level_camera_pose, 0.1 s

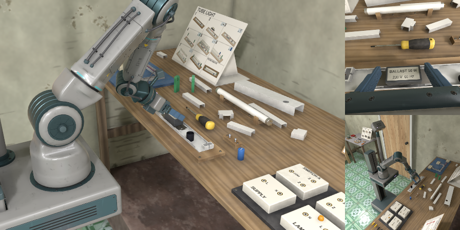R 9 625 1293, 68 63 36, 48 -2 -88, 92. Base. Camera 1528, 0 44 90, 100 -1 0
R502656573568563536548498412092 B500500500

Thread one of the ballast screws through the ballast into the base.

R503651575564569534559484421092
